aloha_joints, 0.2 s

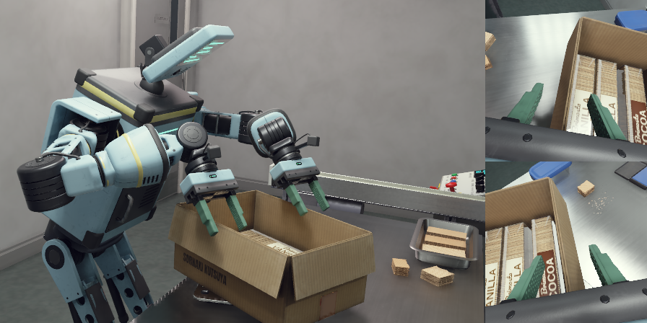R joints 96 70 -61 122 -131 93 71, 528 -417 184, 62 -34 -71, -47 -88 1, 65. L joints 115 -14 -81 52 -123 64 44, 649 -190 185, 62 -32 -71, -46 -89 0, 65. Torso joints 442. Camera 951 -1451 575, -35 91 -22, 93 37 6
[2.001, -0.240, -1.413, 0.916, -2.147, 1.111, 0.761, 0.59, 1.684, 1.230, -1.063, 2.132, -2.288, 1.624, 1.245, 0.59, 0.442]

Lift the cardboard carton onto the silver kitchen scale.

[2.057, -0.165, -1.381, 1.082, -2.123, 1.209, 0.817, 0.63, 1.755, 1.225, -1.003, 2.194, -2.197, 1.744, 1.250, 0.63, 0.442]
